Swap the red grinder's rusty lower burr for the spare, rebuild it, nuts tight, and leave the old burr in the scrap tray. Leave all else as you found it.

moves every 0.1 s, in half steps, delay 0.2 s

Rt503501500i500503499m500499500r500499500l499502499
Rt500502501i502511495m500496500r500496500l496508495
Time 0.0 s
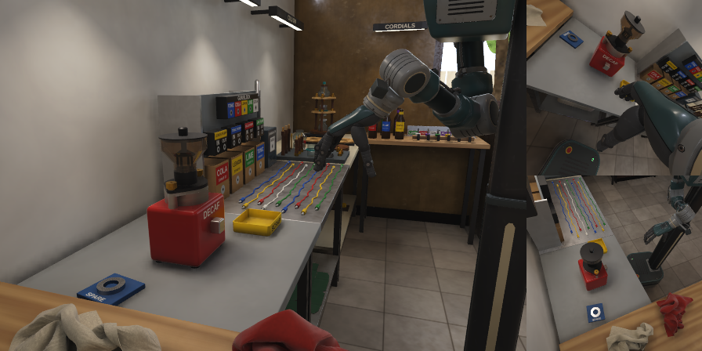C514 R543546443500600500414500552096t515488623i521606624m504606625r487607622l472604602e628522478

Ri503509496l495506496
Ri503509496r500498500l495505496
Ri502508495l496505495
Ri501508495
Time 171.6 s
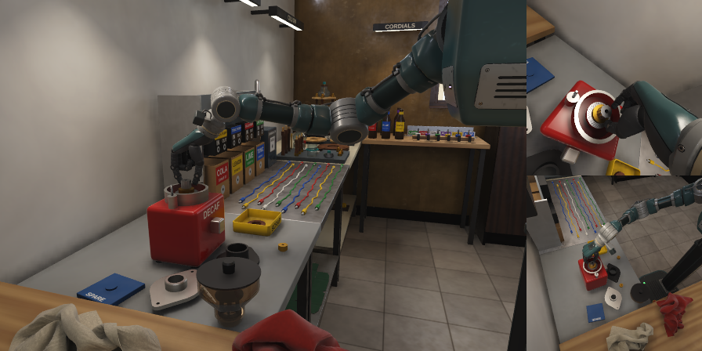C514 R449563484500600500406500533015t512525624i515568625m507544574r490540566l479539560e553525491

R524498474t506504500
R532500517
R526500547t501500500
R502500545
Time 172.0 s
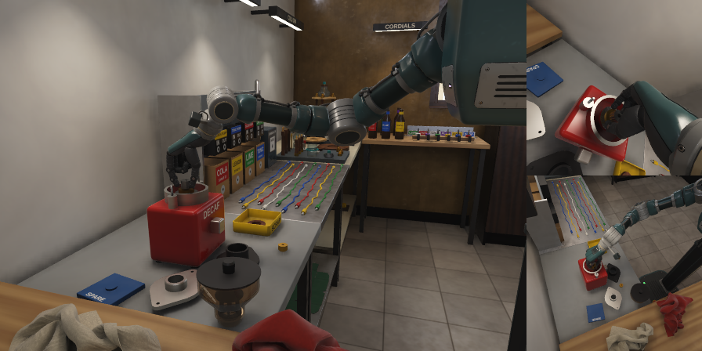C514 R452563478500600500405500532016t515526625i515569626m507544574r490540566l479539560e555526491

R480500523
R470498477
R477498448
R502498450
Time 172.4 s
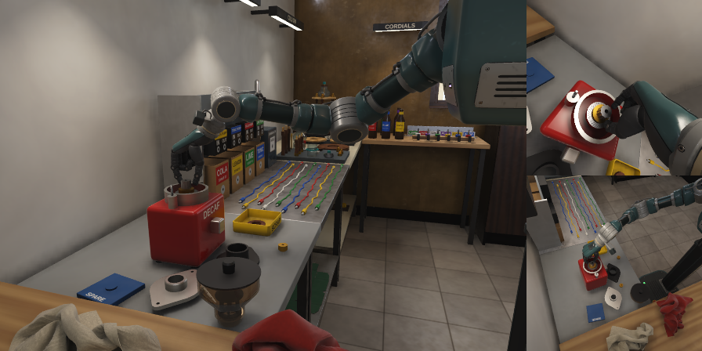C514 R449563484500600500406500533016t514525625i515568626m507544574r490540566l479539560e553525491

R524498474t504505500
R535500516
R526498547t500501500
R501498547
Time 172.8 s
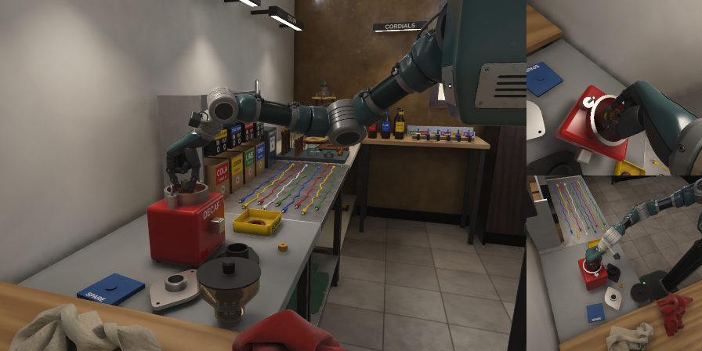C514 R452563478500600500405500532016t515526625i515570626m507544574r490540566l479539560e555527491

R480500523i500495499
R468498476i500499500
R476498447e469498479
R502498450
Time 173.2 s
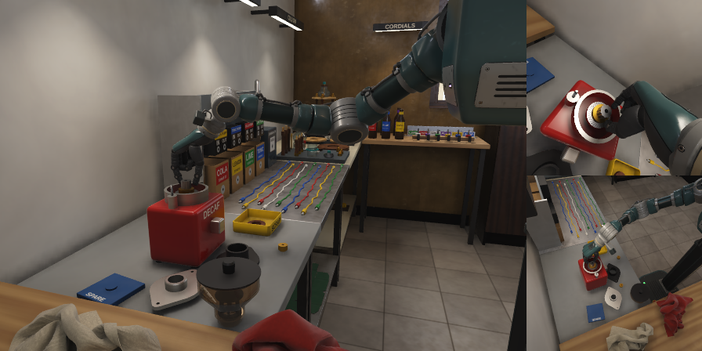C514 R450563485500600500406500533014t515526625i515568625m507544574r490540566l479539560e555525492

R524498474t506505500
R535500516t502502500
R527500545
R502500545
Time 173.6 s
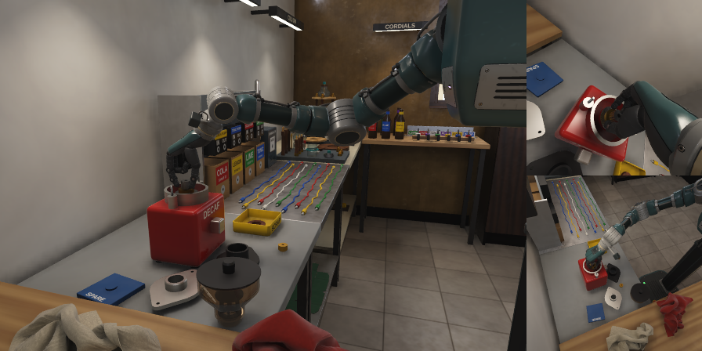C514 R452563478500600500405500533016t516526625i515570626m507544574r490540566l479539560e555526491

R480500523i500495499
R469498479i500498499
R475498449
R502498450
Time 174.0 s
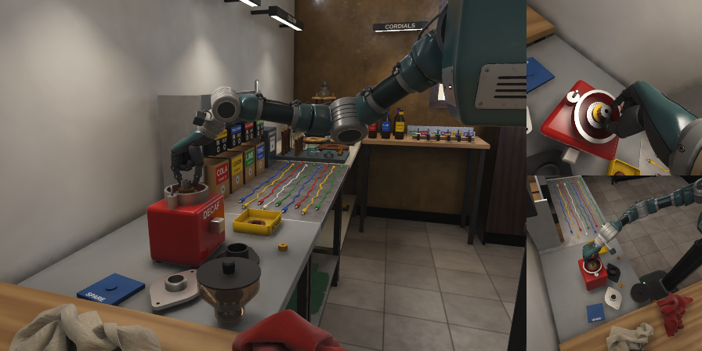C514 R449563484500600500406500533016t514525625i515567625m507544574r490540566l479539560e553525491

R524498472t505505499i500501500
R533500515
R526500547t500501499
R501500547t499499500
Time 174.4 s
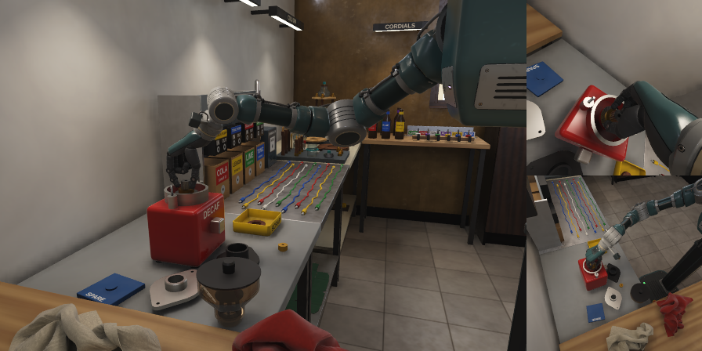C514 R451563477500600500405500533015t515526624i515568625m507544574r490540566l479539560e553527490

R480500523i499495499
R468496476i500498500
R477498448
R502500450t502501500e492502491
